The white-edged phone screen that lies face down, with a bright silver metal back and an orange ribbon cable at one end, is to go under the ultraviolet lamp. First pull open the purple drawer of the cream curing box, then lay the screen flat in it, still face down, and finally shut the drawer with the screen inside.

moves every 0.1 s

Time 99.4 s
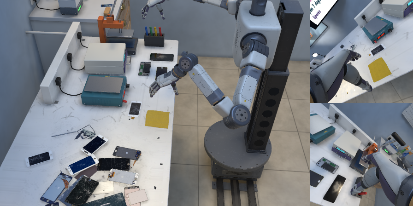C544 R487765702500600500400500508096t515488623i521606624m504606625r487607622l472604602e558756757 L500788559500600500600499492096t515512623i521394624m504394625r487393622l472396602e578784512

Lt502499500i500501500m500501500r500501500l500501500
Lt500485501m500515500r500511501l500511506
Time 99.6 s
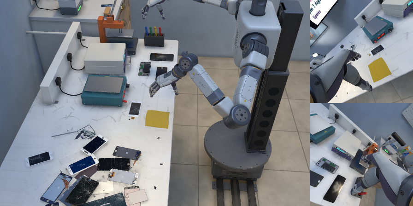C544 R487765702500600500400500508096t515488623i521606624m504606625r487607622l472604602e558756757 L500788559500600500600499492096t516510623i521395624m504395625r487394622l472397603e578784512

Lt498475502i501515503m500519501r499519503l498516507
Lt499467501i501519504m499514502r497519502l496517506
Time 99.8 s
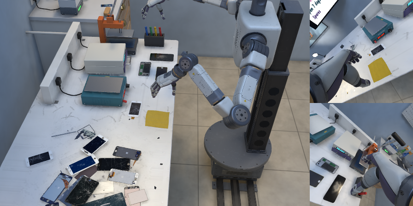C544 R487765702500600500400500508096t515488623i521606624m504606625r487607622l472604602e558756757 L500788559500600500600500492071t514493625i522404627m504410626r487408624l471411609e578784512

Lt500475500i501519503m499518498r497519500l497517505
Li500519500m500518497r499519499l499517503
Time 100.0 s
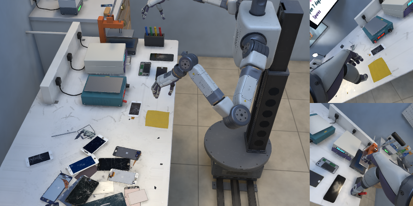C544 R487765702500600500400500508096t515488623i521606624m504606625r487607622l472604602e558756757 L500788559500600500600499492042t515476625i522416628m503420625r484420624l469422612e578784512

Li499519499m501518496r501518497l502517501
Li499516498m501517494r502517496l504516500
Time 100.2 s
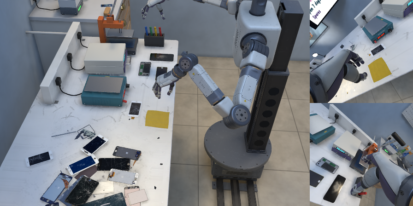C544 R487765702500600500400500508096t515488623i521606624m504606625r487607622l472604602e558756757 L500788559500600500600499492027t515473625i522430627m504431623r485432622l470434613e578784512

Li499511498m501516493r503517494l505515498
Lm501515492r503516493l506515497
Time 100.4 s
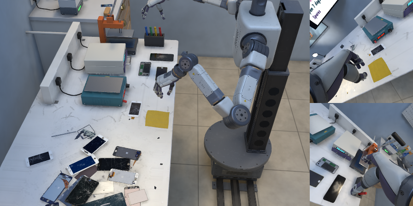C544 R487765702500600500400500508096t515488623i521606624m504606625r487607622l472604602e558756757 L500788559500600500600499492018t515473625i521436626m505443618r487444618l473443612e578784512

Lm501514491r502515492l505513496
Lm500513490r502514491l504510496
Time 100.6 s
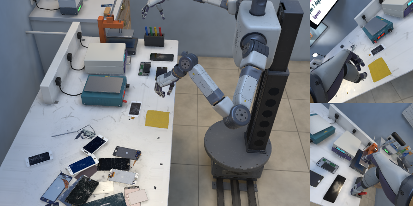C544 R487765702500600500400500508096t515488623i521606624m504606625r487607622l472604602e558756757 L500788559500600500600499492013t515472625i521437626m506452612r488453613l477452609e578784512

Lm500512489r502513490l503507497
Lm500511489r502512489l503505497
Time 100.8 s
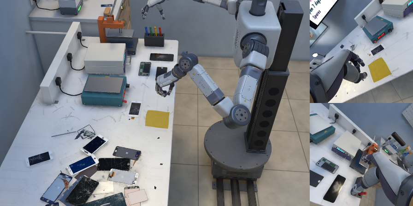C544 R487765702500600500400500508096t515488623i521606624m504606625r487607622l472604602e558756757 L500788559500600500600499492009t515472625i521438626m505460604r490462606l478457607e578784512

Lm501510488r502511488l503503497 B500501499
Lm500509488r501510488 B500504493
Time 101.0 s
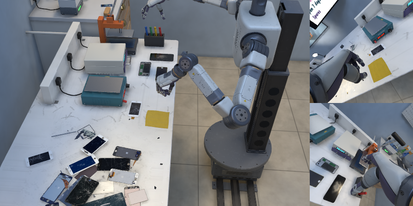C544 R487765702500600500400500508096t515488623i521606624m504606625r487607622l472604602e558756757 L500788559500600499600499491005t515472625i521438626m506466596r491469598l479460605e578784512

Lm500506489r501508489l502502497 B500509483
Lm500503491r501504491l502503497 B500516471
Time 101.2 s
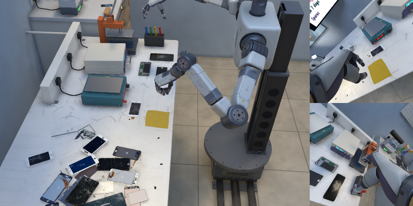C544 R489765704500600500401500511096t515488623i521606624m504606625r487607622l472604602e561756757 L498788561500600499599499488004t515473625i521438626m505470590r492474591l479461603e576784511

Lm500501493r500502493l502503496 B500524460
Lm500499494r500500494l503503496 B499531450
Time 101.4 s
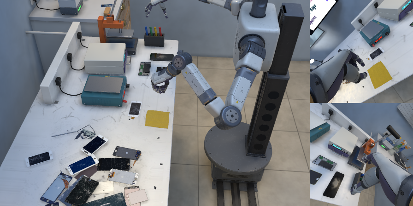C544 R493765708500600500402500518096t515488623i521606624m504606625r487607622l472604602e567756756 L493788564500600499598499482004t515473625i521438626m505470585r492475586l479464600e568784510

Lm500499495r500499495l503502496 B497536441
Lm500498495r500499495l503502496 B495540433
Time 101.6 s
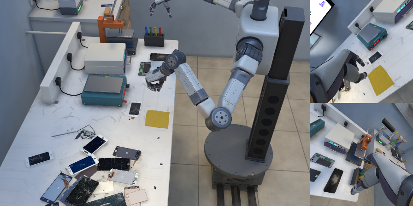C544 R500765711500600500404500526096t515488623i521606624m504606625r487607622l472604602e577756753 L487789568501600499596499474004t515473625i521438626m505469581r492474583l480465598e558784508

Lm500498495r500499495l503502496 B493544427
Lm500498495r500499495l503502495 B490546422
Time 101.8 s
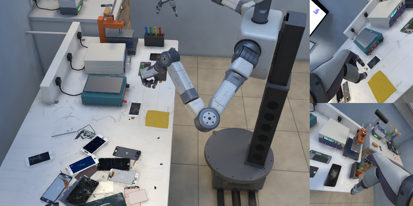C544 R510765715500600500407500537096t515488623i521606624m504606625r487607622l472604602e590756749 L481788575500600499593499463005t515473625i521438626m505468578r492473579l481467595e545784507

Lm500498496r500498495l503502495 B487548419
Lm500497496r499498495l502502495 B484548419
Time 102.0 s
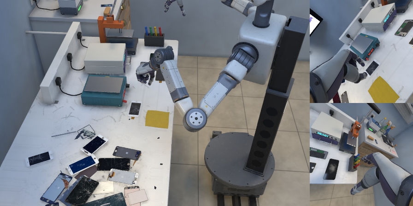C544 R522765718500600500412500548096t515488623i521606624m504606625r487607622l472604602e605756742 L477788582500600499588499452006t515473625i521438626m505466575r492472575l482468592e532784507

Lm500498497r499498496l502502495 B481547419
Lr499497496l502501495 B480543421
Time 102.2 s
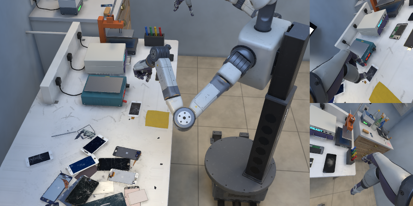C544 R535765719500600500418500558096t515488623i521606624m504606625r487607622l472604602e621756733 L475788589500600499582499442006t515473625i521438626m505465573r491471572l481469589e520784508

Lr500497496l502501495 B479539425
Lr500497496l502501495 B478535431
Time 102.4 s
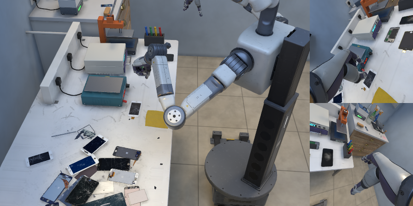C544 R549765719500600500425500566096t515488623i521606624m504606625r487607622l472604602e636756723 L474789596500600499575499434006t515473625i521438626m505465573r491469569l482470586e511784511

Ll502501495 B479530439
Ll502501495 B481524448
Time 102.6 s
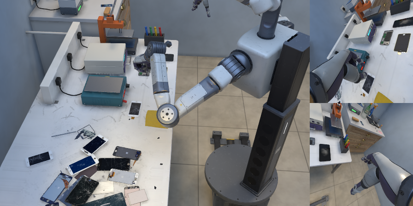C544 R560765717500600500431500572096t515488623i521606624m504606625r487607622l472604602e648756713 L476788602500600499569499428006t515473625i521438626m505465573r491467567l482470584e503784514

Ll502500495 B484519457
Ll502500495 B488514468
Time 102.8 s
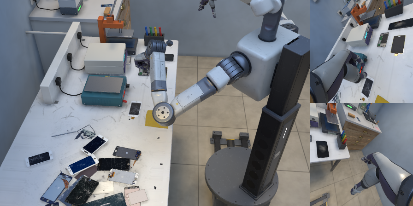C544 R568765716500600500435500576096t515488623i521606624m504606625r487607622l472604602e656756706 L477788605500600499564499424006t515473625i521438626m505465573r491467567l482471580e499784517

Ll502500495 B492508479
Ll501500495 B496503490
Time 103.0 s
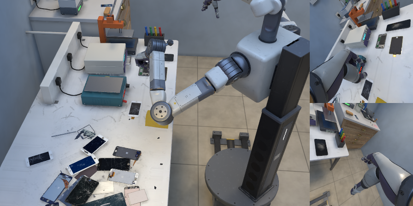C544 R572765715500600500437500578096t515488623i521606624m504606625r487607622l472604602e661756702 L478788607500600499562499422006t515473625i521438626m505465573r491467567l482471577e497784518

Ll501500495
Ll501499495
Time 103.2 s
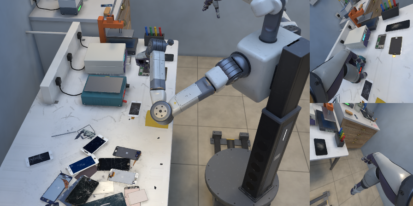C544 R572765716500600500438500578096t515488623i521606624m504606625r487607622l472604602e661756701 L478788608500600499562500422006t515473625i521438626m505465573r491467567l482471574e497784518

Ll501499495
Ll501499496
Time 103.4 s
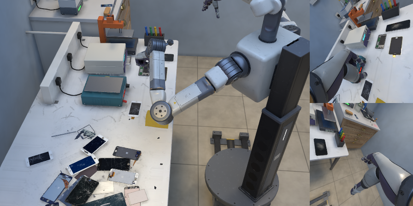C544 R572765716500600500437500578096t515488623i521606624m504606625r487607622l472604602e661756701 L478789608500600499562499422006t515473625i521438626m505465573r491467567l482470571e497784518

Ll501498496
Ll501498496
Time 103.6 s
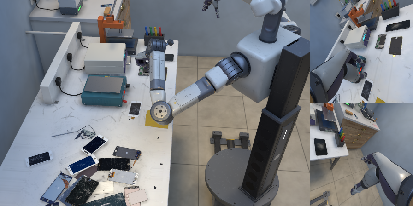C544 R572765715500600500437500578096t515488623i521606624m504606625r487607622l472604602e661756701 L478788608500600499562500422006t515473625i521438626m505465573r491467567l481469569e497784518

Ll501498496
Ll500498496
Ll500498496
Ll500498497
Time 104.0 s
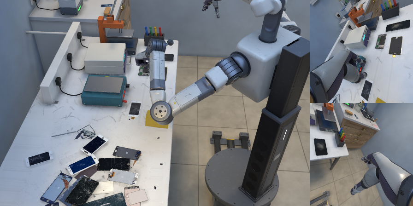C544 R572765715500600500437500578096t515488623i521606624m504606625r487607622l472604602e661756701 L478788608500600499562499422006t515473625i521438626m505465573r491467567l480467564e497784518

L499502507501497501500l501499498
L497506522502492503500
